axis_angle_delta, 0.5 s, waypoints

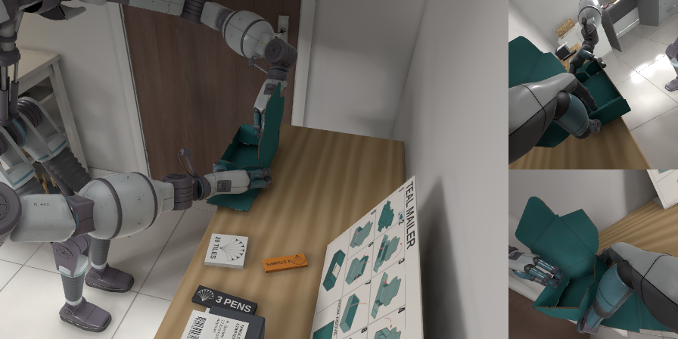R 660 42 834, -1 94 -35, 100 0 -2, 119, tips 20 -17 149, 30 137 148, 6 135 151. L 680 231 861, 0 0 -100, 1 100 0, 22, tips 22 -39 152, 30 -80 154, 6 -81 154. Base. Camera 938 -922 1593, -19 77 -60, 97 25 2

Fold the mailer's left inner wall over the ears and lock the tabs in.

right position: -0.2 -0.1 0.2; rotation: 0.84 -0.37 -0.39 0.1; gripper: 11.7; thumb: -0.1 0.9 0.2; index: -0.1 -1.1 0.4; middle: 0.0 -0.4 0.1
left position: -0.2 -0.1 0.0; gripper: 0.5; thumb: 0.0 -0.4 -0.1; index: 0.0 0.4 -0.1; middle: 0.0 0.3 0.0
base: 0.0 0.0 0.0
